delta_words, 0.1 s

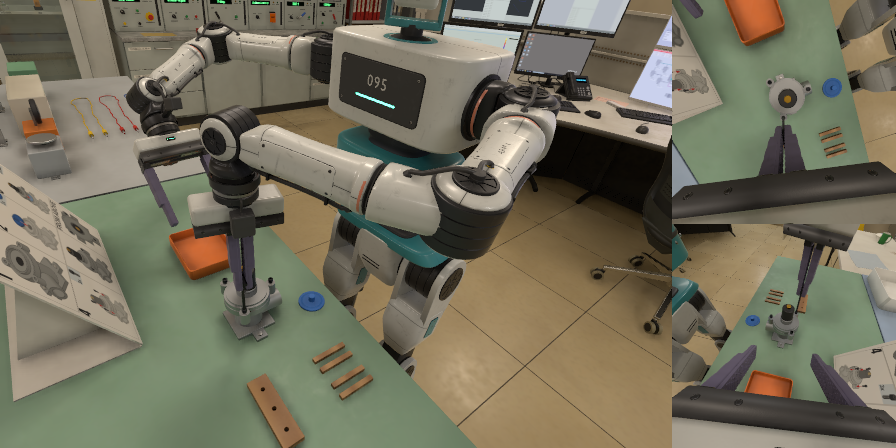R -245 437 645, 48 70 -52, -74 0 -68, 100. L -121 448 463, 0 100 0, 91 0 41, 4. Base. Camera 612, 5 57 82, 100 -8 0

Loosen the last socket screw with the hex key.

R right 0 L right 4 down 1 away 2 ccw 29 close 4 B500500500
